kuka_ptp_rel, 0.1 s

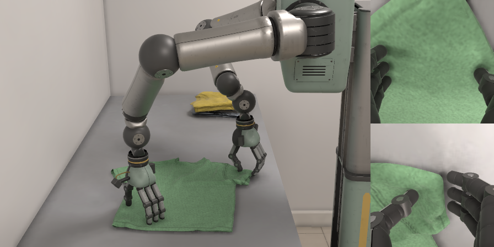R joints 73 31 -127 131 -61 -37 21, 218 -153 30, -6 1 -100, -96 28 6, 37, tips 0 -28 145, 23 27 146, 0 28 146, -23 28 146. L joints 87 18 -130 84 -49 1 -63, 523 135 18, 0 0 -100, 75 -66 0, 113, tips 0 66 145, 23 -65 147, 0 -65 147, -23 -65 147. Torso joints 838. Base. Camera 196 1463 763, 13 -93 -33, -99 -13 -3

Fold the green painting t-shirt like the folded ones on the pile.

R: GRIP(30.2)
R: SET_index({index_x 0.0, index_y -1.4, index_z 0.1})
R: SET_middle({middle_x 0.0, middle_y -1.0, middle_z 0.0})
R: SET_ring({ring_x 0.0, ring_y -1.4, ring_z 0.1})
L: GRIP(111.9)
